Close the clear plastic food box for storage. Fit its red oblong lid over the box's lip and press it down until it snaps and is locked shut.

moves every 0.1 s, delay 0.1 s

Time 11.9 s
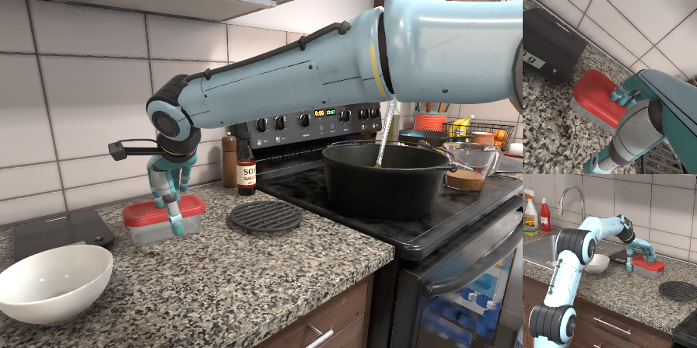C516 R453563397502599511451491587108t518493648i524619649m504620648r485619645l467619624e561497308

R501526501
R500516502m502497504
R500504502i503499501m503497504
R500491502
R501478502i501499500
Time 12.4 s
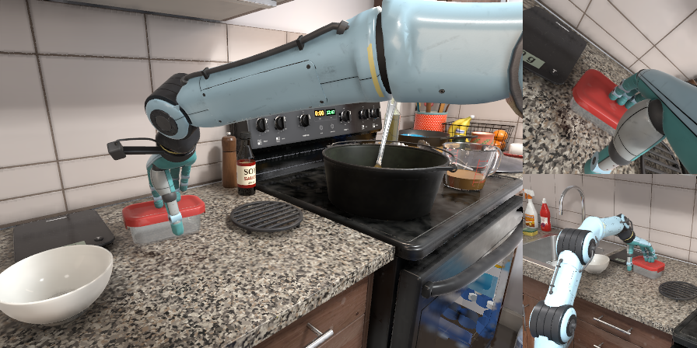C516 R453562397503599510451493587108t518493648i526619649m504619649r485619645l467619624e561497308

R504466500i499500500
R509455498m500500499
R519452494i499501500m498501498
R527457490i499500500m498502498
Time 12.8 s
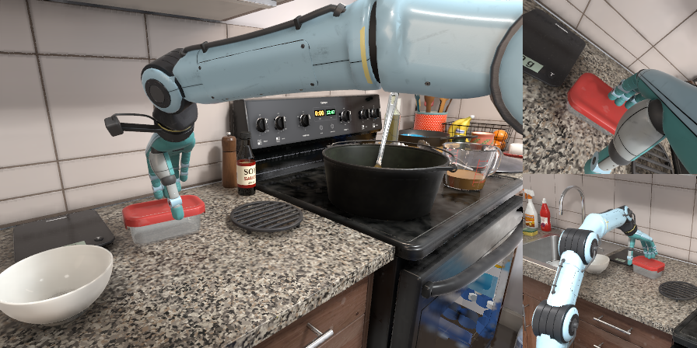C516 R454554397506600505451499587107t518493648i526619649m507617651r485619645l467619624e560497309

R535460487
R539465485
R538472486
R535478488
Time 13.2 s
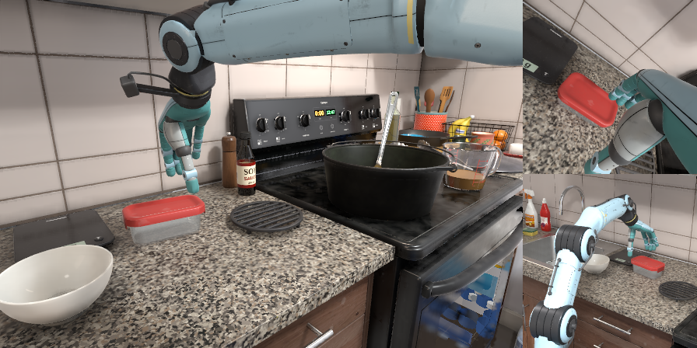C516 R464541394506600504451500587108t518493648i525619649m505619649r485619645l467619624e568491305

R527485491
R519490493
R511494495
hold
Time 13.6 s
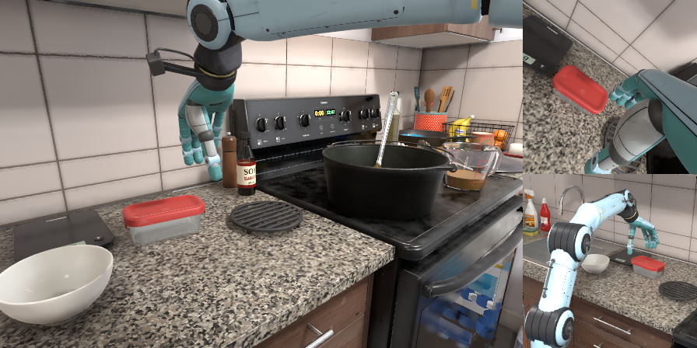C516 R473535391506600504451500587108t518493648i525619649m505619649r485619645l467619624e576487300

hold
hold
R500500500
hold
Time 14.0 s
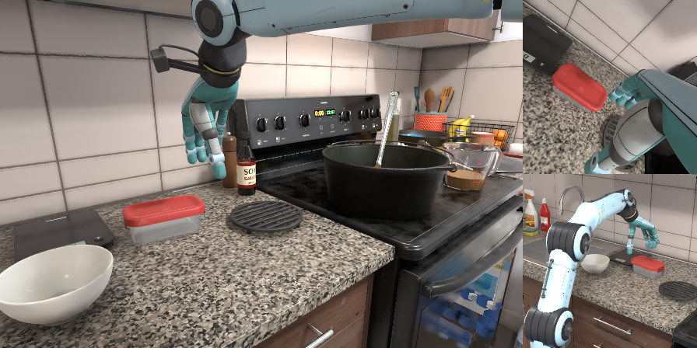C516 R475534390507600504451500587108t518493648i525619649m505619649r485619645l467619624e577486300

hold
hold
hold
hold
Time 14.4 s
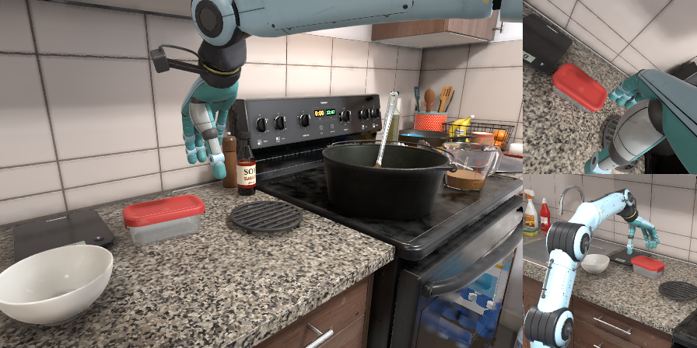C516 R475534390507600504451500587108t518493648i525619649m505619649r485619645l467619624e577486300

hold
hold
hold
hold
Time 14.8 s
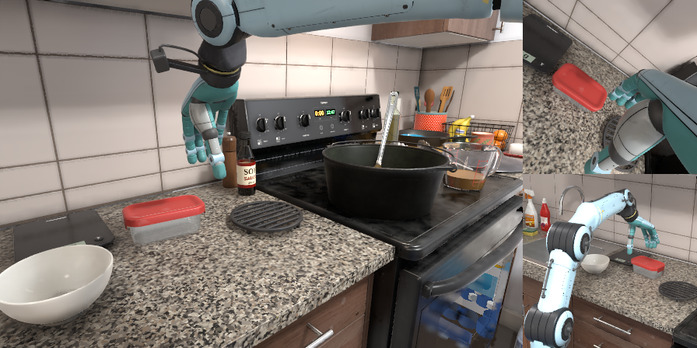C516 R475534390507600504451500587108t518493648i525619649m505619649r485619645l467619624e577486300

done
